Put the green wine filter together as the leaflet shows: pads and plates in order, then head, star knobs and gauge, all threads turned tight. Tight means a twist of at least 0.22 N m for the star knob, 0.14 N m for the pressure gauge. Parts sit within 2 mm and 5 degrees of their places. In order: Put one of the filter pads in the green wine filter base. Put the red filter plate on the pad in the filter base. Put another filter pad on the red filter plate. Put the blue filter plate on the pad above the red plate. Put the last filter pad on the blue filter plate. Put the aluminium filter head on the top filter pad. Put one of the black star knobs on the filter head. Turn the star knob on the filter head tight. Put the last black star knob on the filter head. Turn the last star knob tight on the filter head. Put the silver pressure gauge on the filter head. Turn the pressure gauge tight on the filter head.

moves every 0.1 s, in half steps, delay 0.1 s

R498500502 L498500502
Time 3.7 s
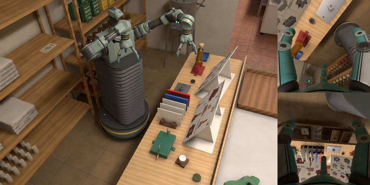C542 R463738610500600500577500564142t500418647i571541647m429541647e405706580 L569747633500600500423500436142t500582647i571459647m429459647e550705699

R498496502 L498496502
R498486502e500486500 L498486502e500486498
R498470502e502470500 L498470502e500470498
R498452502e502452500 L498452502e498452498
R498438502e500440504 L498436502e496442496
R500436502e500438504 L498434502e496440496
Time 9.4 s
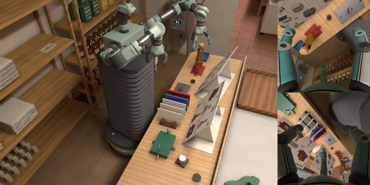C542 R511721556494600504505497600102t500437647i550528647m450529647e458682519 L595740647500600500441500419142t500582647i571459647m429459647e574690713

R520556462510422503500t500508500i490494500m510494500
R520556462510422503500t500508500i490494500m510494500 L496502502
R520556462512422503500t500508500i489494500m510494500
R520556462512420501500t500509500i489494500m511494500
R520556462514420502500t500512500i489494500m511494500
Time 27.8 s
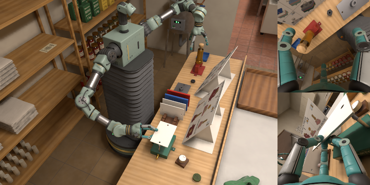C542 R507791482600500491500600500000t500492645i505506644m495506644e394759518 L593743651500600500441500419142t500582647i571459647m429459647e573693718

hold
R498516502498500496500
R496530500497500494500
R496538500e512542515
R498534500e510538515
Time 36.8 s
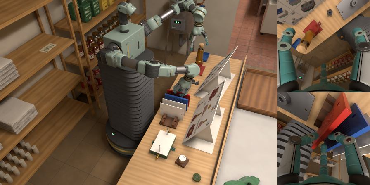C542 R552791567468594514459500409028t500477646i517510647m481511646e505719542 L593743651500600500441500419142t500582647i571459647m429459647e573693718

R498504500t500504500i495497499m504498500
Rt500504500i495497499m504498500
Rt500504500i495497500m504497500
Rt500499500m504497500
Ri495496500m504497500
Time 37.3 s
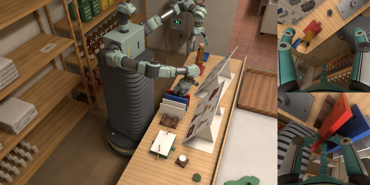C542 R552792567468594514459500409016t500482647i512507647m486508647e505720542 L593743651500600500441500419142t500582647i571459647m429459647e573693718

Ri494496499m500499500
Ri494496499m499501500
Rt500512495i485491490m514492492
Rt500523488i475484478m526485481
Rt500529483i470481469m531482473
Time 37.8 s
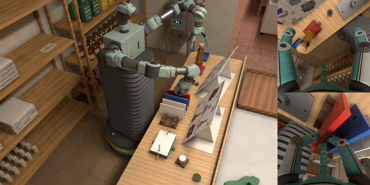C542 R552792567468594514459500409009t500481647i505505647m490506646e505720542 L593743651500600500441500419142t500582647i571459647m429459647e573693718

Ri472481471
R496498500
Ri472481471m528483475
R496498498
R496498498
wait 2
R498496500
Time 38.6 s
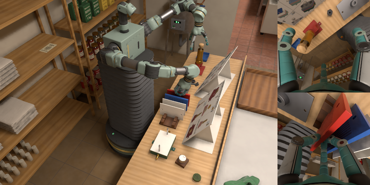C542 R552792567468594514459500409005t500483646i503504645m493505644e505720542 L593743651500600500441500419142t500582647i571459647m429459647e573693718

R498484500
R498468500
R496440500
R496412500
R494388497502502498500
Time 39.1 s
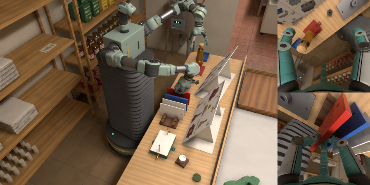C542 R552787567468594514459500409005t500483646i503504645m493505644e504717541 L593743651500600500441500419142t500582647i571459647m429459647e573693718

R493376493504504496500
R486386478511512493500
R478408461519522490500
R466444440528532483500
R458474423537540478500
